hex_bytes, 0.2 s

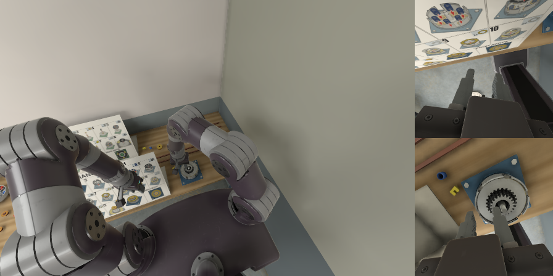R -147 801 357, -1 100 1, 100 1 9, 31. L -328 710 197, 1 100 0, 100 -1 -5, 33. Base. Camera 1755, 0 82 57, 100 0 0

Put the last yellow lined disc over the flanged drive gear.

7FD7FB60C7EB7E2800AA77155CD7FD7FB7F6780A50800800800
